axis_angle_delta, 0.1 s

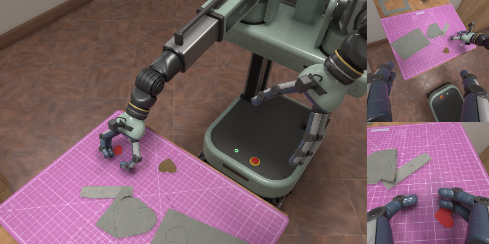R 784 -157 14, 67 -1 -74, -2 -100 0, 37, tips 0 -27 130, 12 26 131, -12 27 131. L 629 195 280, 40 -34 -85, -46 -88 13, 126, tips 0 75 145, 12 -74 147, -12 -74 147. Camera 1068 299 777, -51 -40 -76, -61 79 0

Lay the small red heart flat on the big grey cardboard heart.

right position: -1.7 0.1 0.0; rotation: 0.48 0.88 -0.06 0.1; gripper: 3.7; thumb: 0.0 0.0 -0.1; index: 0.0 0.0 0.0; middle: 0.0 0.0 0.0
